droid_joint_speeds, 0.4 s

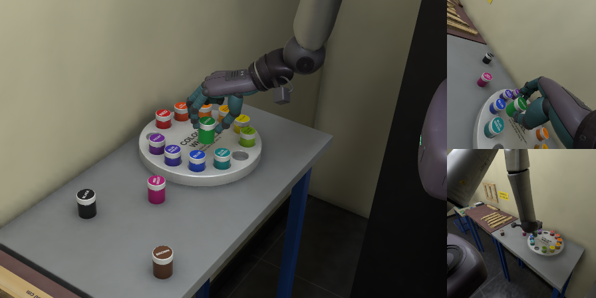R joints 15 53 -1 117 -36 -46 3, 551 -41 975, 30 2 -95, 90 32 29, 28, tips 15 25 124, 24 68 125, 6 69 125, -10 42 56, -22 41 51. Torso joints 861. Camera 165 907 1612, 29 -78 -56, -92 -38 5

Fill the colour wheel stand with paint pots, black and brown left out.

[0.17, 0.19, -0.14, 0.14, -0.05, -0.36, -0.12, 0.86, 0.000, 0.000, 0.000, 0.000, 0.000, 0.000, 0.000, 0.000, 0.000, 0.000, 0.000, 0.000, 0.000, 0.000, 0.000, -0.001]
